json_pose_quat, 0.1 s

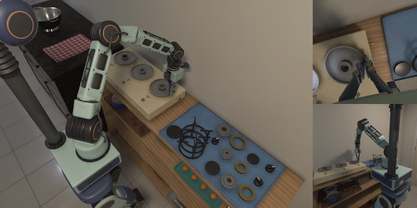R 552 52 105, -1 1 -100, 0 -100 -1, 5. Base. Camera -72 -527 980, 43 49 -76, 75 -66 1
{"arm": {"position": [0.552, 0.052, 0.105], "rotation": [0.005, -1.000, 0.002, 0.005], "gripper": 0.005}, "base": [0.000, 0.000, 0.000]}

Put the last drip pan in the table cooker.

{"arm": {"position": [0.552, 0.052, 0.104], "rotation": [0.006, -1.000, 0.002, 0.005], "gripper": 0.017}}
